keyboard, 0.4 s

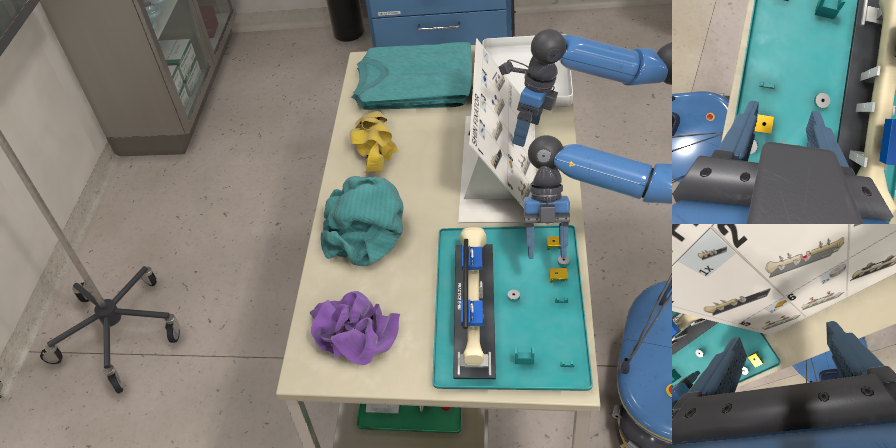R 244 1286 1483, -22 97 -6, 47 16 87, 94. L 241 1392 1185, -7 85 -53, -99 0 12, 59. Base. Camera 1504, -12 71 69, 99 17 0

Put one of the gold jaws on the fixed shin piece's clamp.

L> d27 f32 w8
